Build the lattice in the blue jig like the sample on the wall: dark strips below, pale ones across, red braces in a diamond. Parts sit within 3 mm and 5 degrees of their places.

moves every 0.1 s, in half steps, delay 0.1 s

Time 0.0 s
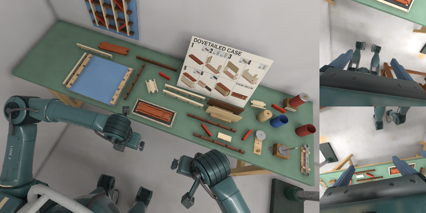C566 R533649257500600500405500531110e563607189 L475665284500600501595500470110e403621299

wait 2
R502500499
R507498495500502500500
R511498494502506499500
R514498493502508499500e500502483
R518496490503508501500e498502477
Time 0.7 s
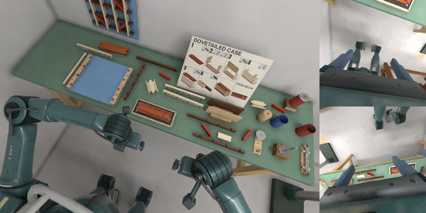C566 R534648256500600501406500533110e563608188 L475665284500600501595500470110e403621299

R521496486503510501500e500506475
R524496485503512501500e501508472
R526496482504512501500e502510470
R529496479504514501500e502514465
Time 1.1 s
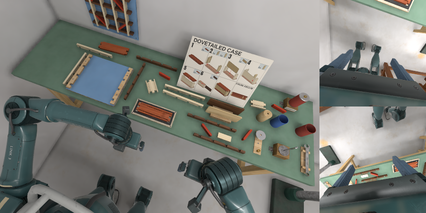C566 R539647253499600503409498541110e563610181 L475665284500600501595500470110e403621299

R530500477503516503500e502516465
R532500476504516505500e502520463
R531502474506516504500e504524463
R531504474506516504500e504528463
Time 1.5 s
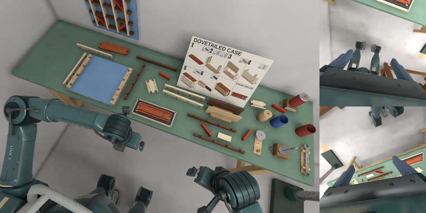C566 R545647249498600506414495550110e564613175 L475665284500600501595500470110e403621299

R529506473505516507500e504530464
R529510473503514509500e505534466
R527512474503514509500e506536468
R524516477505514509500e506540470
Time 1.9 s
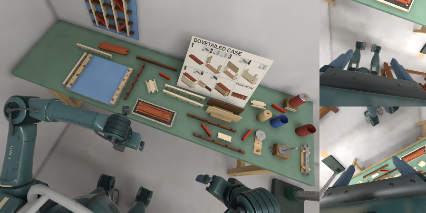C566 R552649243493599511421488560110e565620167 L475665284500600501595500470110e403621299

R520518480506512511500e508544474
R517520481504510511500
R514524485502508512500
R509526488502506512500e512548492
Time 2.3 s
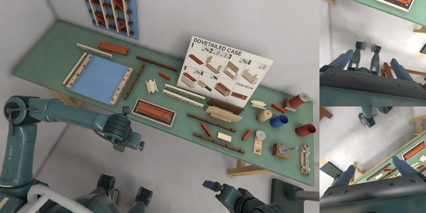C566 R557653237485598516429478567110e567632160 L475665284500600501595500470110e403621299

R504524494502504512500e513548495
R501524497502502512500e514548504
R497526503501500510500e516548509
R494524506501498508500e516544515
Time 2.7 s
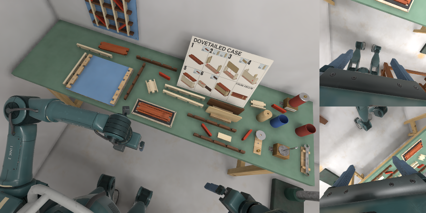C566 R557658236477596518433471568110e570640160 L475665284500600501595500470110e403621299

R491522510499496509500e516538520
R489520512498494507500e517536524
R488516515499494504500e516530528
R485512518499494503500e515520531
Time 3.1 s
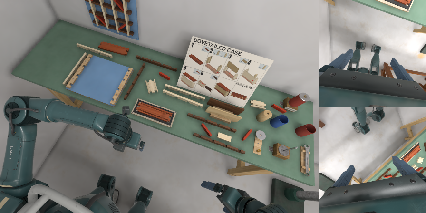C566 R556663238471594518433467566110e573649164 L475665284500600501595500470110e403621299

R483510519496492501500e516514533
R485508518497492497500e515510535
R485506516496492495500
R485504516496492495500
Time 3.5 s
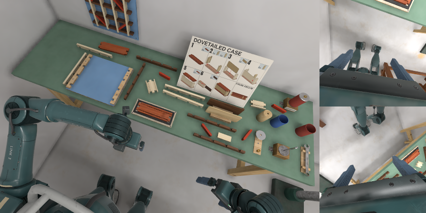C566 R552666242469594514430467563110e576653171 L475665284500600501595500470110e403621299

R486502515495492493500
R488500513495492491500e508494533
R489496512497494491500e504482524 Le500496500
R491496512496494489500e501480521
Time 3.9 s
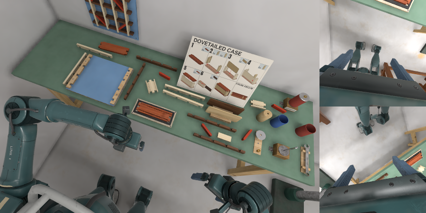C566 R549666246474596508424474559110e578652179 L475665284500600501595500470110e403621299

R493494509495496487500e500476525
R494492508495496485500e500470523
R498492505495498487500e500474517
R499492504498498488500e498476513
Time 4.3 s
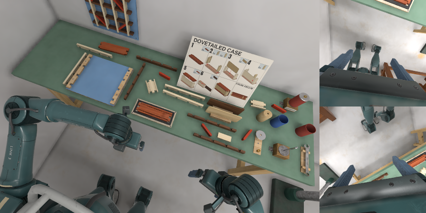C566 R547665248482598505420482558110e579648183 L475665284500600501595500470110e403621299

R501494504498498488500e500482511
R501494502496500489500
R502492499496502489500e498480507
R502492499499502490500e496478501
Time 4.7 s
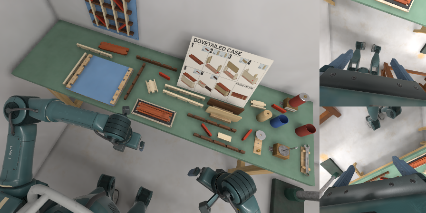C566 R547664248490600502419491557110e579644186 L475665284500600501595500470110e403621299

R502494499499500492500e496482501
R504496499497500492500e497486503
R504494499498502494500e498490501
R502494499499502496500e498490501
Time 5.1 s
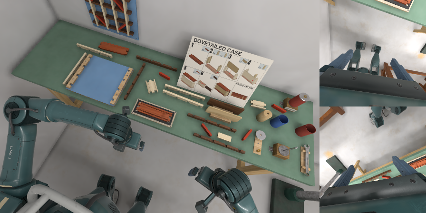C566 R548662248497600501419498558110e578640186 L475665284500600501595500470110e403621299

R502498499499500496500
hold
R500500500
hold
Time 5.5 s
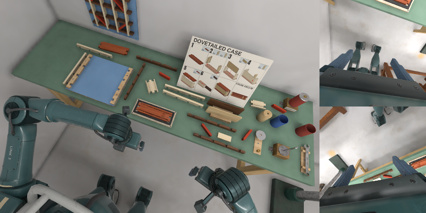C566 R548662248500600500419500558110e578638187 L475665284500600501595500470110e403621299

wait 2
B502501500
B505505500
B510509499
B515513498
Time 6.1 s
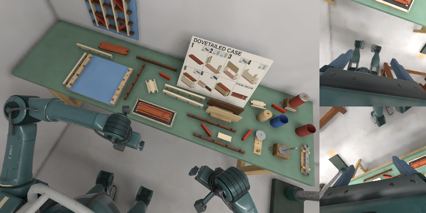C566 R548662249500600500419500559110e576638189 L474665285500600501595500470110e401621302

B520517498
B524521498
B527525498
B531528498
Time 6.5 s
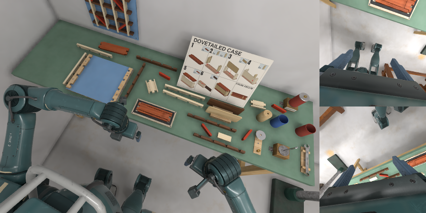C566 R544662258500600500419500559110e573638197 L471665294500600501595500470110e398621310

B534530497
B537533497
B538535497
B540536497
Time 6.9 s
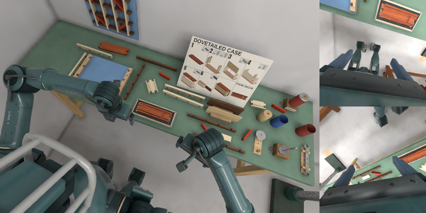C566 R536662276500600500420500560110e565638214 L463665312500600501595500469110e391621329

B542537496
B543537496
B542537496
B541537497
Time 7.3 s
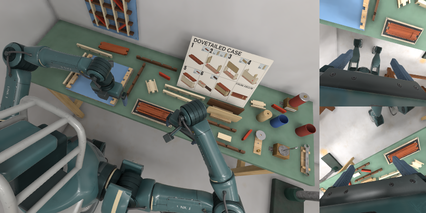C566 R527662297500600500420500561110e555638235 L455665334500600501595500468110e383621351

B540536497
B539534497
B537532497
B534530497
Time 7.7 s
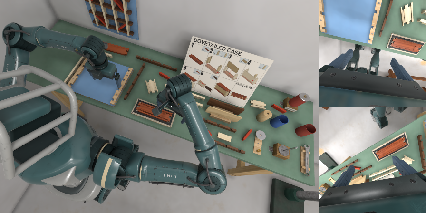C566 R518661318500600500421500561110e545638256 L446665356500600501594500467110e374621374

B531528497
B527525498
B523521498
B519517498
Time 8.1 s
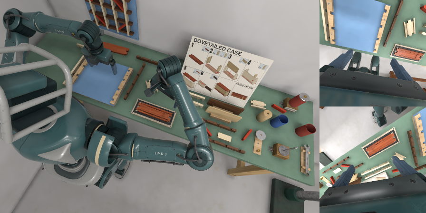C566 R511661336500600500421500562110e537638274 L439665375500600501594500466110e367621394

B515513499
B510509499
B505504499
hold
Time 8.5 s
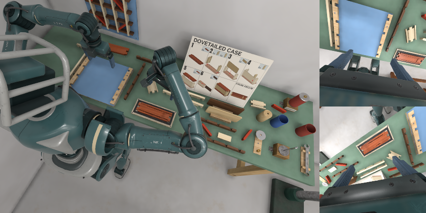C566 R509662342500600500422500562110e535638280 L437665381500600501594500466110e365621400

hold
hold
hold
R502524495500500500460 L486508514500500500460
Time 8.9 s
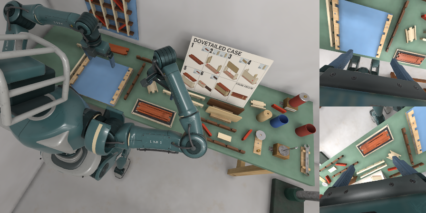C566 R509661342500600500422500562110e535638280 L437665381500600501594500466110e365621400

R507552489500500500460 L468518530500500500460
R515578482500500500460 L450528550500500500460
R526594472500502500460 L435534563500500500460
R544598461500514500460 L427538568500500500460
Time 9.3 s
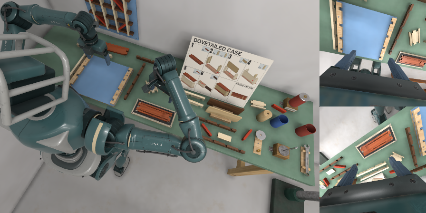C566 R511674339500600500422500562083e535650272 L429669389500600501594500466085e354626404

R562592453500528500460 L424540572500500500460e416536509
R579572448500544500460 L422542574500500500460e420532501
R591550446500554500467e466552434 L424540574501500502466e422532496
R601530443500558500500e465520438 L422542574e430536493
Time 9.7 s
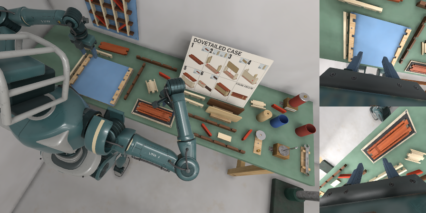C566 R523691330499600500436500577052e531663261 L414677403501600501594500466053e340632405

R606516441500560500500e471494449 L422542574e430534489
R608508445500560500500e477478459 L422542574500500500500e440528485
R608510447499560498500e486470473 L423540576
R607520449499560498500e489480481 L422540574
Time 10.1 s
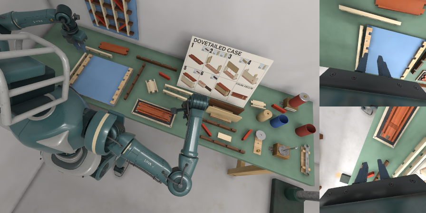C566 R546696317499600500475500597028e524664249 L397686419500600500594500465028e325640402

R603534451502558499500 L424540574
R584550462502554499500 L432538566
R557562475500546500500 L442532557
R532554489499534498500 L455522541
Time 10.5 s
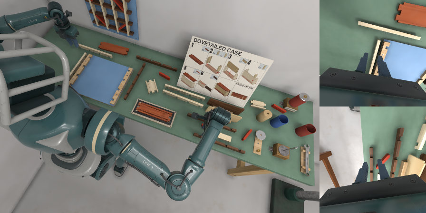C566 R568706305499600500522500598028e523661247 L379696436500600500594500465028e314646399

R514540497499522498500 L471514527
R504520501 L488508513
R501506502502504499500
hold
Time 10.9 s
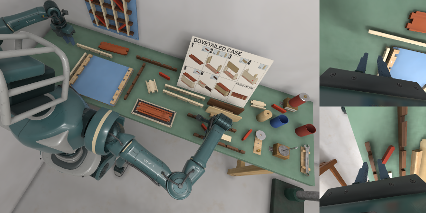C566 R571713304499600499535501594028e523660247 L374699441500600500594500465028e313647398

R500500500500500500500
hold
hold
hold
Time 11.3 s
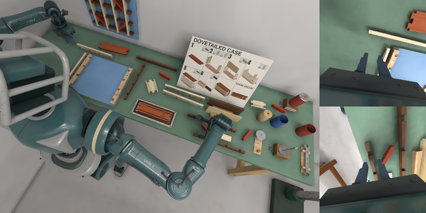C566 R571713304500600500536500593028e523660247 L374699441500600500594500465028e313647398

L502498499
hold
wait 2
R501510496
R502524493
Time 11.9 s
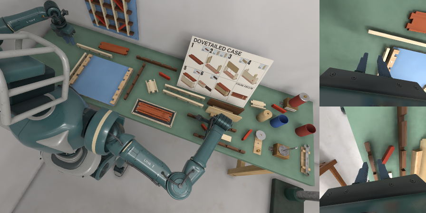C566 R571713304500600500535500593028e523660247 L374698441500600500594500465028e313647398

R502534493e497510497
R499536498
R500526500
R500516500500500500472
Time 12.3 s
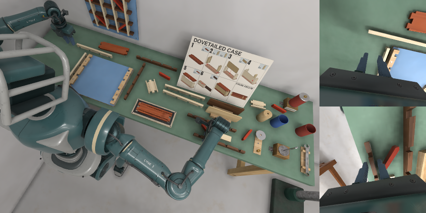C566 R571720303500600500535500594028e523661246 L374698441500600500594500465028e313647398

hold
R500504500
hold
R500504500
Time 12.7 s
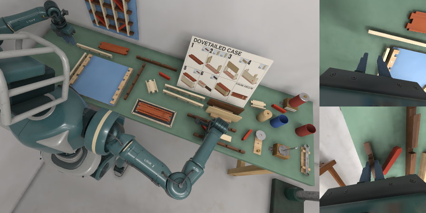C566 R571722303500600500535500594012e523661246 L374698441500600500594500465028e313647398

hold
R500502500
R500496500
R500488500
R500470500
R494456502
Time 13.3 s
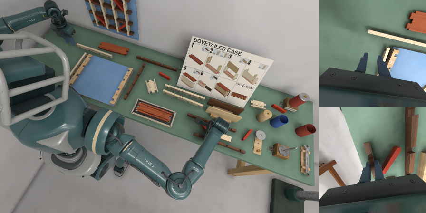C566 R571720303499600500535500594011e523661246 L374698441500600500594500465028e313647398

R472446510
R445444519
R416456532e489510487
R392476543e494510494
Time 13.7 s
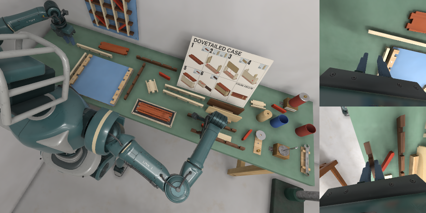C566 R563708306500600500536500593011e521661245 L374698441500600500594500465028e313647398

R383490548e497504497
R381498548498500501500e506496504
R385500552e516496520
R386502555
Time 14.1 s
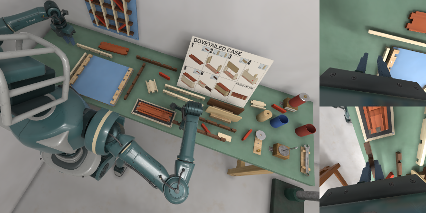C566 R538706316500600499536500593011e521662244 L374699441500600500594500466028e313648398

R390500567
R393504574
R400502582
R403500585
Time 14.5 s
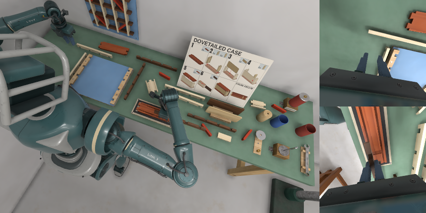C566 R514706331500600499535501593011e529658256 L374698441500600500594500465028e313647398

R400500584
R396500577
R390500567e511470645
R384502556e493468649
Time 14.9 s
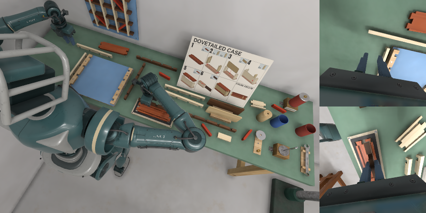C566 R492706348500600499536501593011e537653285 L374698441500600500594500465028e313647398

R380502545502500499500
R374500534
R373500520
R372502509e429480635
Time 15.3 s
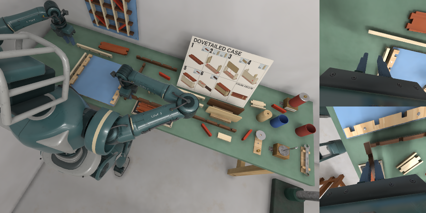C566 R466706357501600500536500593011e533647317 L374698441500600500594500465028e313647398

R372500505e414482628
R372500509e401484620
R373502520e389490607
R375500532e386496591
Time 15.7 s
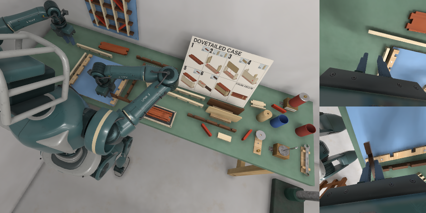C566 R435706360500600500535500593011e509642351 L374698441500600500594500465028e313647398

R376500540e381498576
R377500544
R379504547
R383508548
